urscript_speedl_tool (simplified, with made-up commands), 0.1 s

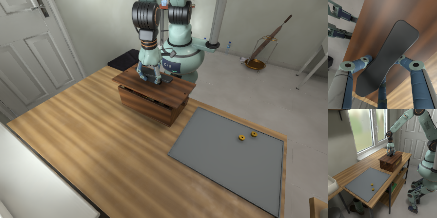R -48 384 564, 3 100 9, -50 9 -86, 49, tips 0 -36 150, 28 13 146, -27 15 147. Base. Camera 561, 1 72 69, 100 -1 0

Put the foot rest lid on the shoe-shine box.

speedl(in_tool([0.000, 0.000, 0.000, 0.00, 0.00, 0.00]), a=5)
rq_move(193)
set_thumb([0.000, 0.000, 0.000])
set_index([0.000, 0.000, 0.000])
set_middle([0.000, 0.000, 0.000])
set_base([0.000, 0.000, 0.00])
